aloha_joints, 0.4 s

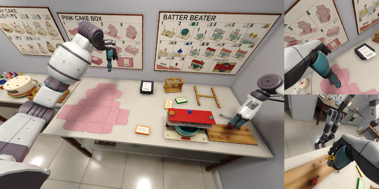R joints 75 74 -85 91 116 -89 -117, 487 -491 171, 1 -2 -100, -65 76 -2, 19, tips 23 39 153, 34 78 154, 9 78 155. L joints 53 39 -26 103 39 -92 28, 743 286 349, 0 0 -100, -100 0 0, 119, tips 21 13 152, 30 -130 154, 6 -130 154. Torso joints 569. Base. Camera 106 9 749, 68 8 -73, 12 -99 0
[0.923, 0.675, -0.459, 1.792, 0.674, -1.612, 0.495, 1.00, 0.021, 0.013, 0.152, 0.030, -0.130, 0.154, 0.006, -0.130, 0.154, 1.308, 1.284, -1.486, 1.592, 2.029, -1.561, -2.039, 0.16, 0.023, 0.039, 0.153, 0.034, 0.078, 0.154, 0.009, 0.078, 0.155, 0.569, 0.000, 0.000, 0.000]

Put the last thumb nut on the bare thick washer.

[0.922, 0.675, -0.460, 1.791, 0.674, -1.611, 0.495, 1.00, 0.021, 0.013, 0.152, 0.030, -0.130, 0.154, 0.006, -0.130, 0.154, 1.340, 1.302, -1.411, 1.754, 2.097, -1.431, -1.648, 0.03, 0.023, 0.055, 0.148, 0.033, 0.071, 0.152, 0.009, 0.068, 0.151, 0.569, 0.000, 0.000, 0.000]
